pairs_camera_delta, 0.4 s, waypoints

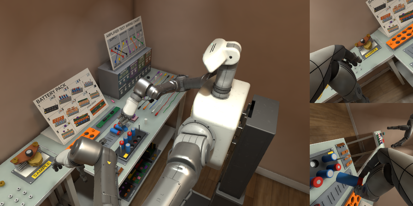R -181 106 1219, -57 61 55, -17 57 -80, 9, tips 16 34 134, 16 69 135, 7 49 67, -11 47 60. L -316 265 874, -6 78 62, 89 33 -33, 104, tips 9 10 133, 25 -112 135, 7 -113 135, -11 -113 131. Base. Camera 1013, 5 -78 -62

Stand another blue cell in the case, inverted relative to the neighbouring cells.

R: position x=+48 y=+35 z=-10 rotation rx=+1.5 ry=-15.3 rz=+9.2 grip=-9 thumb thumb_x=+5 thumb_y=+37 thumb_z=-17 index index_x=+7 index_y=-36 index_z=-18 ring ring_x=+0 ring_y=-1 ring_z=+0 | L: position x=+0 y=+0 z=+0 rotation rx=+0.0 ry=+0.0 rz=+0.0 | base forward=+0 left=+0 turn_left=+0.0
